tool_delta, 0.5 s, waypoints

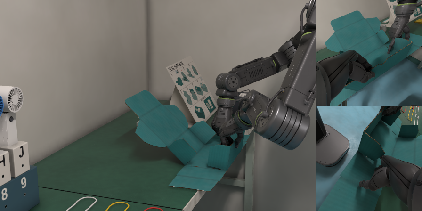R 242 552 1733, 18 93 32, -44 37 -82, 45, tips 19 18 105, 22 121 80, 4 30 61, -8 28 56, -17 28 52. L 230 505 1519, 18 93 33, 87 1 -49, 0, tips 13 -32 103, 17 -41 103, 4 -40 104, -12 -39 102, -24 -40 92. Base. Camera 1369, 0 24 97, 100 1 0

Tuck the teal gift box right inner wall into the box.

R500499503502500500496t500501500i499494507m500500500r499499501l501500500 L499495499497499501500t505466478i499517490m500512493r502506497l500500500 B500500500
